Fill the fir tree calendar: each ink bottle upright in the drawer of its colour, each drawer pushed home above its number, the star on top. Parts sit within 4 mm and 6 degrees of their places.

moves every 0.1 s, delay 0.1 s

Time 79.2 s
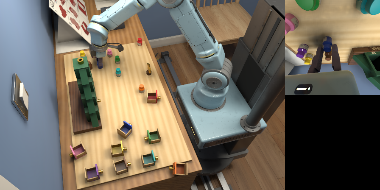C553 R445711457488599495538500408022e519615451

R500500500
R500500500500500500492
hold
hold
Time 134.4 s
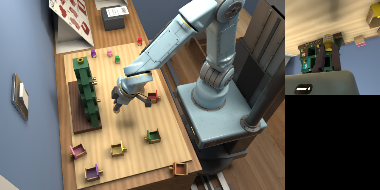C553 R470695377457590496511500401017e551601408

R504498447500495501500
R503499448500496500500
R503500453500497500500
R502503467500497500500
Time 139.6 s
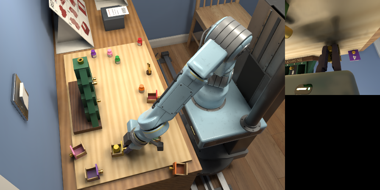C553 R480716350453588494514500401011e553611382

R501484505
R502476516
R503471528
R503472540500499499500
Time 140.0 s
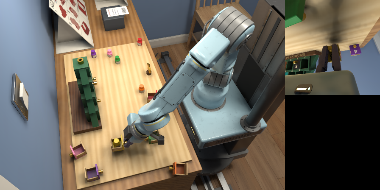C553 R480706356453588494514500401011e556606392

R503476546
R502479548500499500500
R501480549500499500500
R496481549500498500500
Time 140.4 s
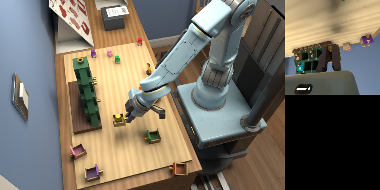C553 R481695380454588492516500401011e560599412

R492480549
R488480547500499500500
R483480546500499500500
R479480544500498500500
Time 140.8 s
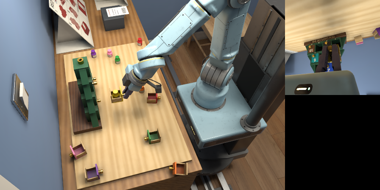C553 R476687398454588492518500402011e564596426

R476481541
R472484534500499500500
R471487526
R476492513
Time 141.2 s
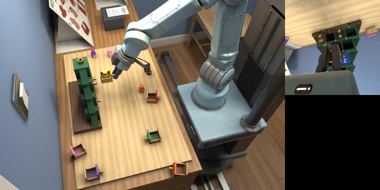C553 R465680413454588491519500402011e560597426

R485497503
R493500498
hold
R500500500500499500500
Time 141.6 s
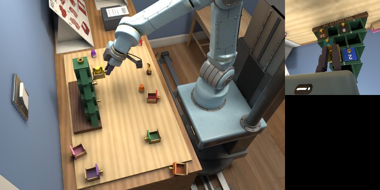C553 R460680414454588491519500402011e557597424

hold
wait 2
R499499499
R497498498500499500500
R496499497
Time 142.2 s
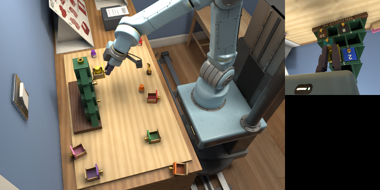C553 R460679414454588490520500402011e557598424

R495500498
R494500499
R494499499
R495499498
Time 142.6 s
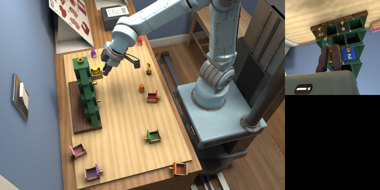C553 R458679413454588490521500402011e555598422

R495500498
R494500499
R494500499
R495500499
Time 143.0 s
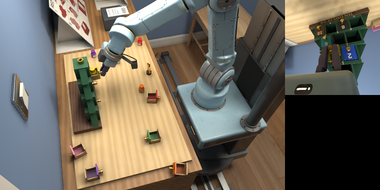C553 R455679412454588490521500402011e553599421

R495500498
R495500498
R494500498
R494500499
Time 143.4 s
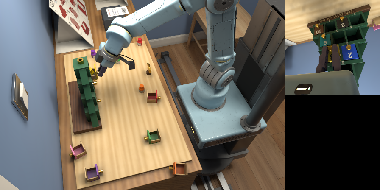C553 R453679412454588490521500402011e550599420

R495500499
R495499499
R494500498
R494500498
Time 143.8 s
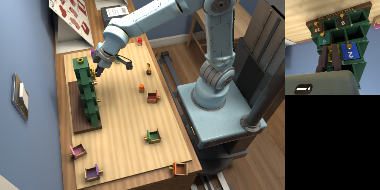C553 R451679411454588490521500402011e548600419

R495500499
R496499499
R497500499
R497500499
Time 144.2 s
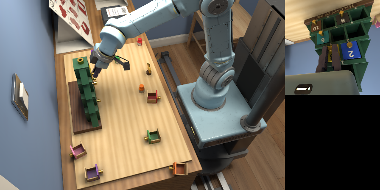C553 R449679411454588490521500402011e547601418

hold
R499500499
R500500500
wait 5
R500500500500500500510
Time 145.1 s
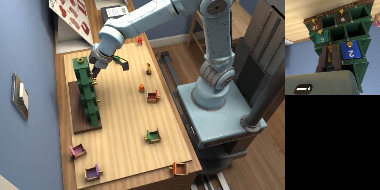C553 R448679410454588490521500402011e547601418

hold
hold
hold
R501500499
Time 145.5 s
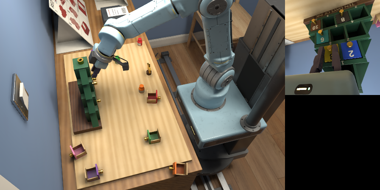C553 R448679410454588490521500402021e547601418

R503500499
R507499500
R513498504500501500500
R514500513500504498500
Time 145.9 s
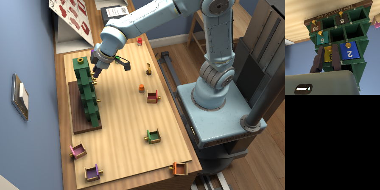C553 R451679411454588490521500402021e549600419

R509504526500507496500
R499508538501511494507
R490511547501514493500
R484514550501515493500
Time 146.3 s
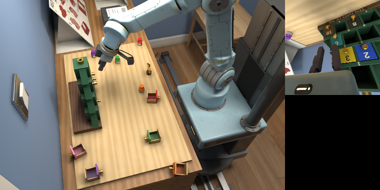C553 R452682426460592497505500400028e546600420

R481515551500515492500
R480514550499516492500
R479515549499515493500
R479515549499515493500
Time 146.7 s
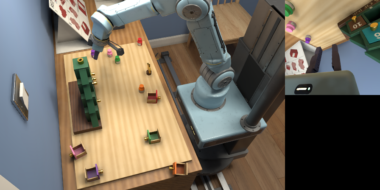C553 R443689448472596504482499402028e529607421

R479516548499516493500
R480518545499515493500
R481521543498514493500
R485520533498512495500e466527512
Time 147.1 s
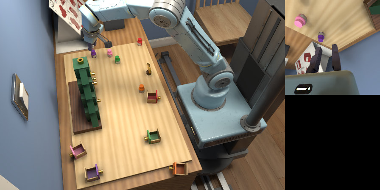C553 R435697468484598507461500408028e510619426

R491516519498508497500
R497509507499504498500
R499504504
R499501500
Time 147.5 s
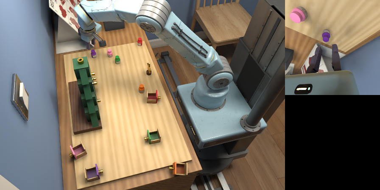C553 R432702474488599506453500412028e504624429

hold
hold
R501505501
R502510502
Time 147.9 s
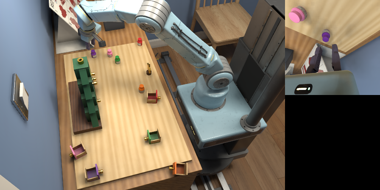C553 R432702474488599506453500412028e504625429

R502517502
R502520501
R501517501
R501511500500500501494
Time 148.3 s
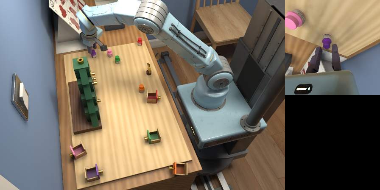C553 R433710474488599506453500412028e502627429

R502505502
R502501504
hold
hold
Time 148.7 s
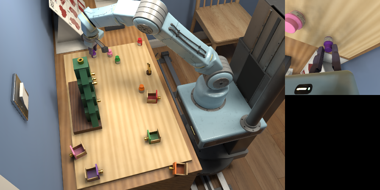C553 R434711475487599506453499412022e502626430

R500500500500500500492
R500500500
hold
hold
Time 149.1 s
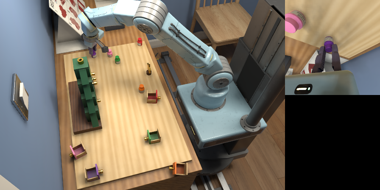C553 R434711475487599506453499412018e502626430

R500499500500500500496
R500491500
R500481500500499500500
R500468500500498500500
R501461498500497499500
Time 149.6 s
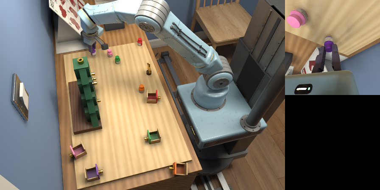C553 R434703475487599506455499411017e505624430

R506466488500496500500
R511477476500496500500
R516487463500495500500
R520493455500494500500
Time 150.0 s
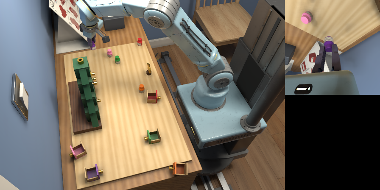C553 R439692463487599505462500408017e514616425

R522496450500493500500e529483476
R522498451500493499500
R522500450500493499500
R523500451500492500500
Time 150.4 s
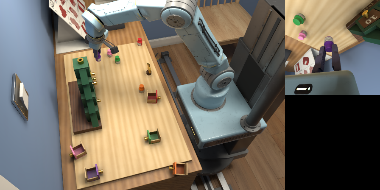C553 R447691444486599504470500405017e526609416

R521500451500492500500
R520500450500492499500
R518500450500491499500
R517500448500491500500
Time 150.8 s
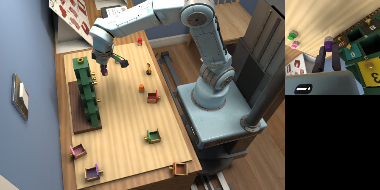C553 R456691422486599503483500402017e537605412

R514500447500491500500
R510500447500491500500
R507500446500491500500e506502482
R504500445499491500500e503504479
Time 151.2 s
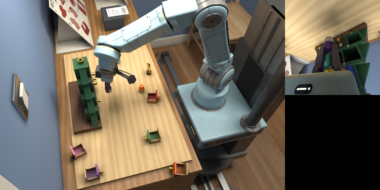C553 R461691399486599501496501400017e542605406

R501500445499492500500
R498500447500492500500
R495500445500491500500
R493500446500492500500
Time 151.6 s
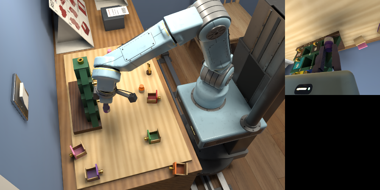C553 R460691371486599499510500401017e541608396

R492500446500493500500
R492500446500493500500
R491500447500493500500
R491500447499493500500
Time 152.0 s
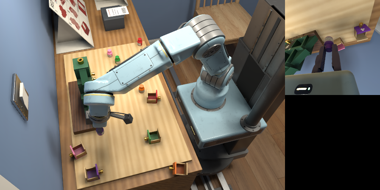C553 R457691351487599498520501402017e535616385

R491501446499494501500
R492502448500495501500
R493505457500496500500
R495509470499497500500
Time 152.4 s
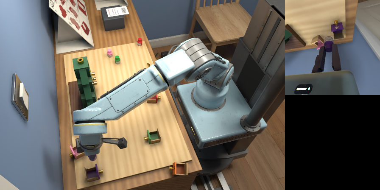C553 R453693327487599496528500404017e529627374

R497511485499498500500
R499512495
R500508500
hold
